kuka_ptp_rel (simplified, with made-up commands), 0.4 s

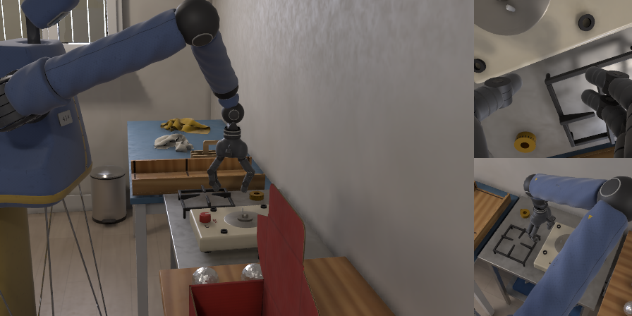R joints 117 3 -122 105 -54 18 18, 665 134 128, -1 1 -100, -99 13 1, 74, tips 0 -49 176, 15 48 178, -15 48 178. Torso joints 687. Camera 776 -1633 768, -5 96 -29, 100 6 3

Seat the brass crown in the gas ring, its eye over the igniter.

PTP_REL {A1 -2.99, A2 -8.73, A3 0.04, A4 -12.69, A5 -0.79, A6 3.87, A7 -0.64}
GRIP(74.5)
